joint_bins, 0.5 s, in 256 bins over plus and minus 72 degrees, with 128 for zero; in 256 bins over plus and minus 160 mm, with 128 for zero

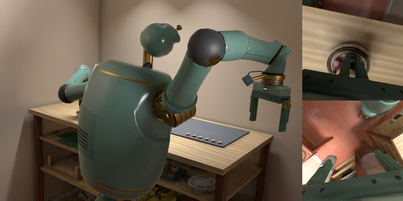R joints 38 137 -15 122 164 -98 42, 324 -422 278, 0 0 -100, 0 100 0, 110. L joints 133 132 -94 81 116 -132 17, 90 734 58, 0 0 -100, -37 93 0, 12. Torso joints 219. Base. Camera -490 -1164 565, 46 86 -22, 88 -47 5

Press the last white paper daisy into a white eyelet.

128 128 128 128 128 128 128 255 129 128 127 128 127 129 127 63 128 128 128 128
